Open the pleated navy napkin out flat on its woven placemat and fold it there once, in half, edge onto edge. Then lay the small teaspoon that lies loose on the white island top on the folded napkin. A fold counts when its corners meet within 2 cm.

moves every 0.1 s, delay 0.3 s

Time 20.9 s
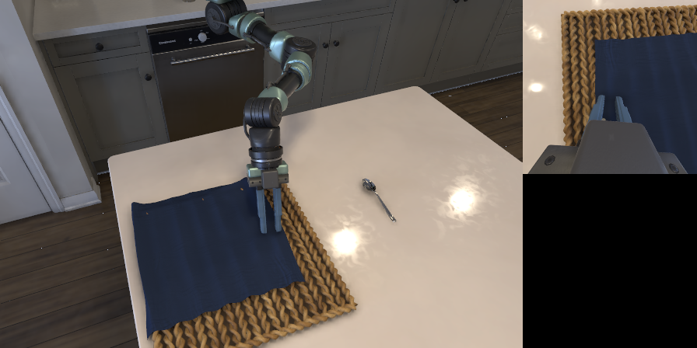C543 R512661375507589456401500484020e529611474

R507501500
hold
hold
R496488502
R491476506501499500506
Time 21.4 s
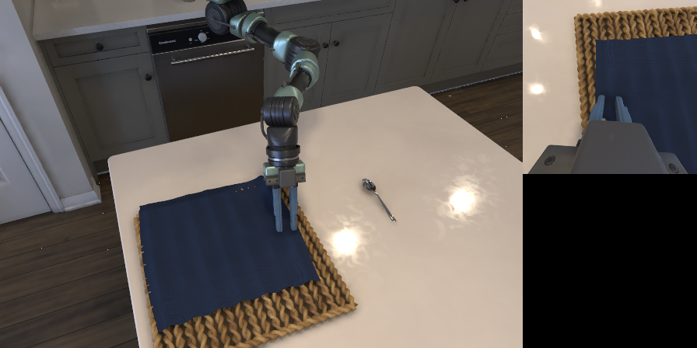C543 R519661376507589455401500485020e531611477

R478477514505498501500
R464486522509496503506e493486492
R455494526512494503500
R453499527514494503505
R453500528515494504500
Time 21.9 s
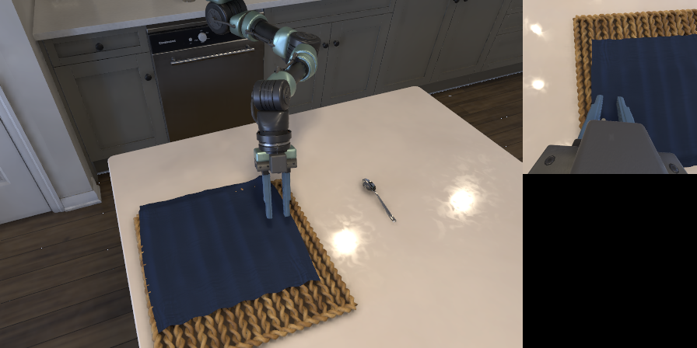C543 R512653380506592460401499483030e531608477

R453499528515494504504
R455499527514494504500
R458499525513494503500
R467500520510495503500
R477500514507497502500
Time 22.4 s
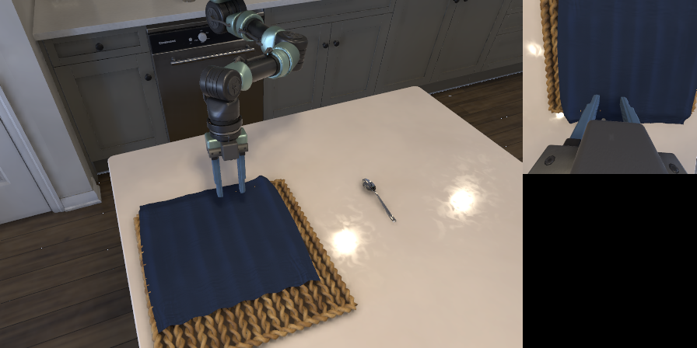C543 R486652396503599486404499471039e522604469

R488500507
hold
R500500500
hold
hold
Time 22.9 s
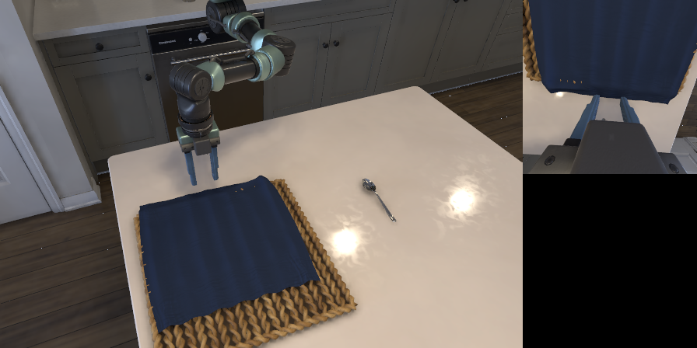C543 R473652404501600500406501465039e514605464

R500500500
R500506501
R500517504500501500500e506502503
R500523505e508503504
R500522504500501501500
R500519502
R500516501500501500500
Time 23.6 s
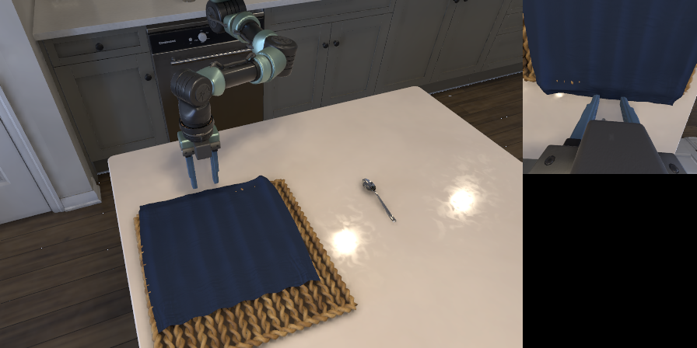C543 R473658405501600500406501466039e516606465

R500512500
R500505500
hold
hold
hold
